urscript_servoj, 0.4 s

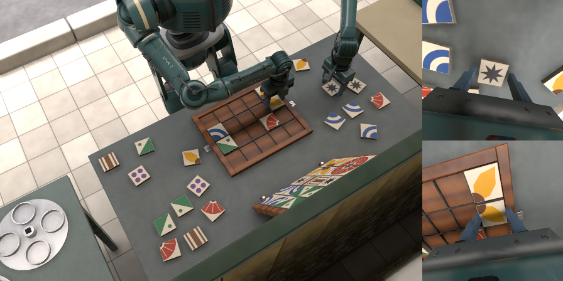R joints 63 -7 -82 80 62 -95 84, 375 123 32, 0 1 -100, 1 100 1, 55. L joints 87 65 -110 101 -96 68 -48, 431 350 21, 0 1 -100, -100 -8 0, 70. Torso joints 422. Base. Camera 1005 -476 1220, -44 23 -87, 51 86 -3
servoj([1.1011, -0.1157, -1.4344, 1.4010, 1.0736, -1.6601, 1.4662]) # right
rq_move(127) # right
servoj([1.5253, 1.1307, -1.9268, 1.7596, -1.6746, 1.1887, -0.8333]) # left
rq_move(93) # left
set_torso([0.422])
set_base([0.000, 0.000, 0.0000])

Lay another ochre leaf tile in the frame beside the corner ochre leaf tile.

rq_move(92) # right
rq_move(146) # left
set_base([0.000, 0.000, 0.0001])
